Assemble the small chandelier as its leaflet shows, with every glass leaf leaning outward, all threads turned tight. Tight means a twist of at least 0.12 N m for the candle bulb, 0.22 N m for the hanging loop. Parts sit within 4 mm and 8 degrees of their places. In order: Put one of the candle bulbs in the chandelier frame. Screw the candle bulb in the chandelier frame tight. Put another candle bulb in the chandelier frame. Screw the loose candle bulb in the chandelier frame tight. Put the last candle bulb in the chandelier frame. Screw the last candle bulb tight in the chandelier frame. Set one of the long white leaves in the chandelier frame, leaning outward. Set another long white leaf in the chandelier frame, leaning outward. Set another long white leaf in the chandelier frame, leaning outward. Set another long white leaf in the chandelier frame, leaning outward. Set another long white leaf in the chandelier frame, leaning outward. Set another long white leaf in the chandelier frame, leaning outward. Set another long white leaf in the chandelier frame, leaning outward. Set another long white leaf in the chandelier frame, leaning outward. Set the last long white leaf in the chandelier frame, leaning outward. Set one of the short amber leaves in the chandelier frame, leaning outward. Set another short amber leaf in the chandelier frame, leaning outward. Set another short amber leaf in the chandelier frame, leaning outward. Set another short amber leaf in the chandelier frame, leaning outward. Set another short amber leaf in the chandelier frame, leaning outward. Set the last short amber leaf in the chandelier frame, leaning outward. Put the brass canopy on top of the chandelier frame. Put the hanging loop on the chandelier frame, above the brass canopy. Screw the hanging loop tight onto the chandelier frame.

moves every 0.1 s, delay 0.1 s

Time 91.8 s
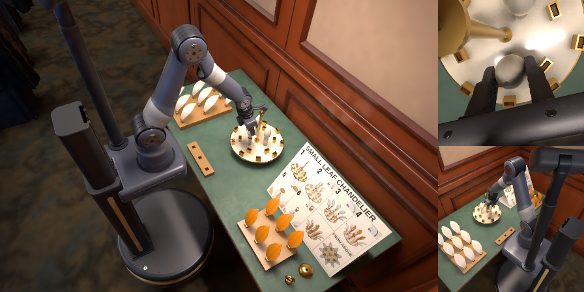C551 R543742470528596506521500402034e481618447

R499499500501537500500
R499500500501540500500
R499499500501542500500
R499499500501536500500
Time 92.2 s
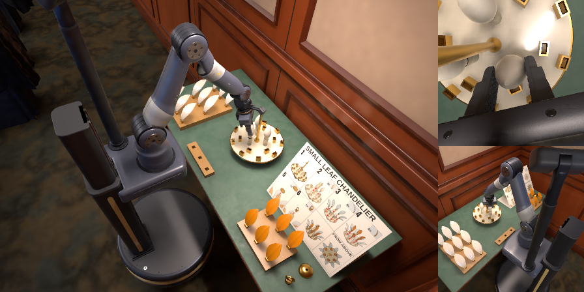C551 R543742470527596489462500407034e481619452

R499499500501527500510
R499499500501515500508
hold
hold
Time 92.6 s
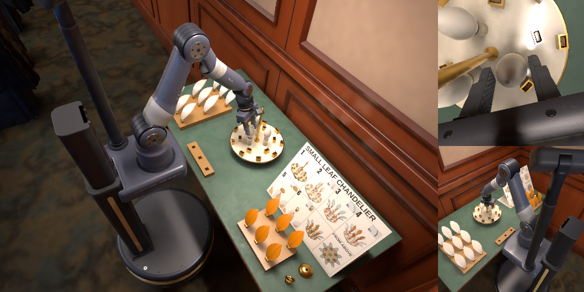C551 R543742470524596484440501420042e482620454

hold
hold
R500500499500490500500
R500500500500478500500
R500499500500467500500
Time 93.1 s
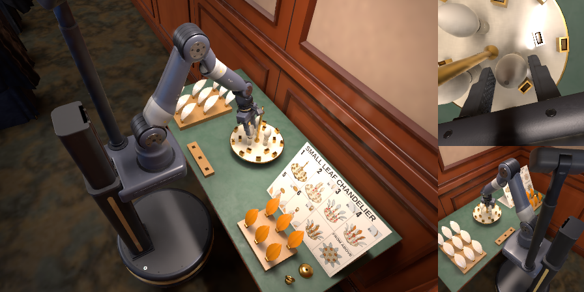C551 R543742470526596488454501411042e482620453

R499499500500460500500
R500499499500459500500
R500499500500461500500
R500500500500464500500
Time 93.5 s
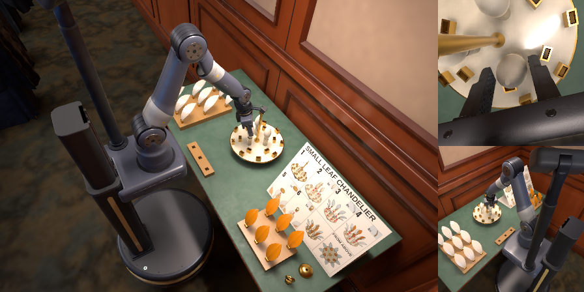C551 R543742470528596504511501401042e481618448

R499500500500465500500
R499500499500464500500
R499499499500463500500
R499500500500460500500
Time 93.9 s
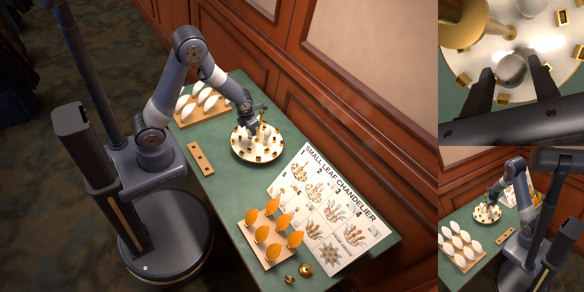C551 R543742470522596518561501421042e482618444

R499500500500457500500
R499500500500453500500
R500499500500453500500
R500500500500461500500
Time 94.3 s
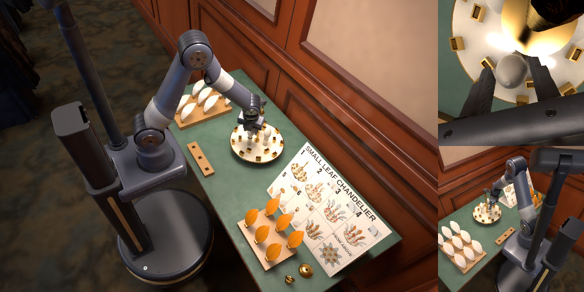C551 R543742470506596528597501476042e487620441

R499500500501472500478
R499500499501485500500
R499499499500495500500
R499499499
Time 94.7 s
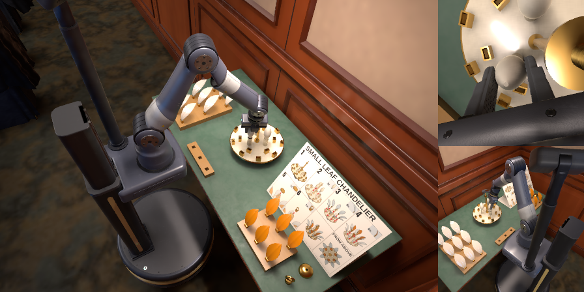C551 R543742470498596529600501503034e490622441

R499499499500502500500
R499499499500511500500
R500499499500521500500
R500499499500533500500
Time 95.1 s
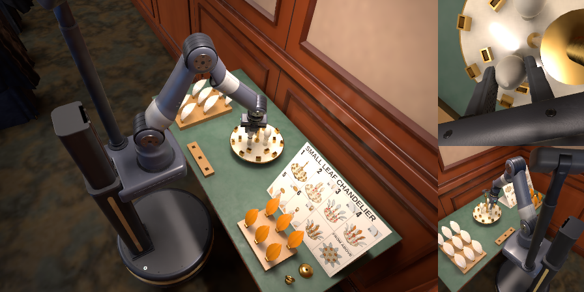C551 R543742470503596529599501487034e488621441

R500499499499543500500
R500499499499545500500
R499499499500543500500
R499499499500540500500
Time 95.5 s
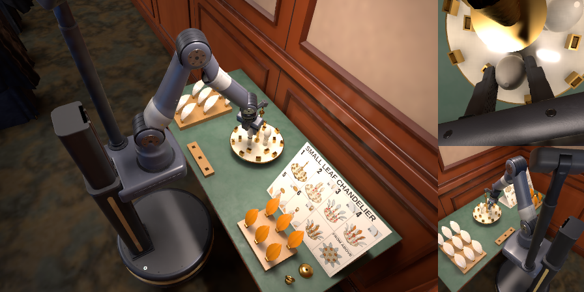C551 R543742470520596521570501429034e483618443

R499499499500537500500
R499499499501536500500
R499499499501535500500
R499499500501535500500
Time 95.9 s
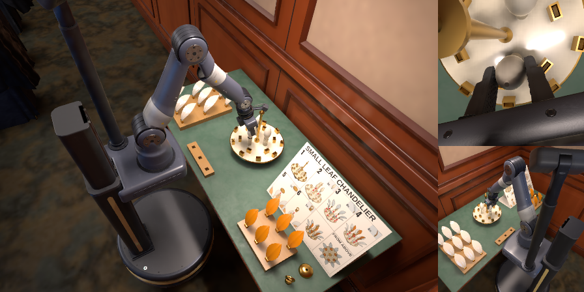C551 R543742470528596507522500403034e481618447

R499499500501537500500
R498499500501540500500
R498499500501541500500
R498499500501537500500
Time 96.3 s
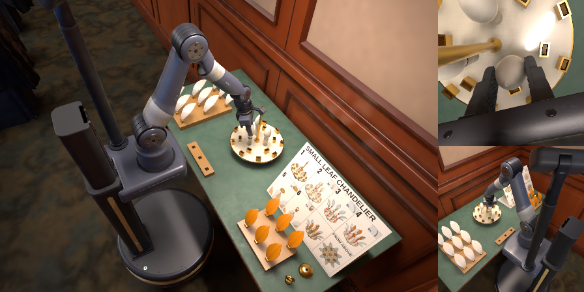C551 R543742470528596490464500407034e481619452

R498499500501528500510
R499499500501516500509
R499499500501506500500
hold
